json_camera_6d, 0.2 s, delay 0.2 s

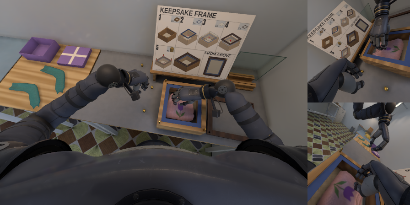R 134 5 640, -20 36 91, -96 -24 -12, 14, tips 16 36 122, 21 64 124, 4 67 124, -12 67 122, -28 69 109. L -58 -62 591, 0 41 91, -71 65 -29, 12, tips 15 -33 125, 21 -60 126, 4 -60 125, -13 -61 121, -27 -63 109. Base. Head 0 66. Camera 1468, 0 -41 -91
{"right": {"position": [0.134, 0.005, 0.640], "rotation": [-0.173, 0.900, -0.399, -0.964, -0.239, -0.119], "gripper": 0.014, "thumb": [0.016, 0.036, 0.122], "index": [0.021, 0.064, 0.124], "middle": [0.004, 0.067, 0.124], "ring": [-0.012, 0.067, 0.122], "little": [-0.028, 0.069, 0.109]}, "left": {"position": [-0.058, -0.062, 0.591], "rotation": [0.709, 0.644, -0.289, -0.706, 0.647, -0.288], "gripper": 0.012, "thumb": [0.015, -0.033, 0.125], "index": [0.021, -0.060, 0.126], "middle": [0.004, -0.060, 0.125], "ring": [-0.013, -0.061, 0.121], "little": [-0.027, -0.063, 0.109]}, "base": [0.000, 0.000, 0.000], "head": [-0.001, 1.151]}

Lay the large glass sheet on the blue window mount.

{"right": {"position": [0.177, -0.017, 0.611], "rotation": [-0.260, 0.877, -0.404, -0.952, -0.303, -0.045], "gripper": 0.024, "thumb": [0.015, 0.027, 0.124], "index": [0.021, 0.066, 0.125], "middle": [0.004, 0.066, 0.125], "ring": [-0.012, 0.067, 0.122], "little": [-0.028, 0.069, 0.109]}, "left": {"position": [-0.058, -0.062, 0.591], "rotation": [0.709, 0.644, -0.288, -0.705, 0.648, -0.288], "gripper": 0.012, "thumb": [0.016, -0.033, 0.125], "index": [0.021, -0.061, 0.126], "middle": [0.004, -0.060, 0.126], "ring": [-0.013, -0.061, 0.121], "little": [-0.027, -0.063, 0.109]}, "base": [0.000, 0.000, 0.000], "head": [0.001, 1.150]}
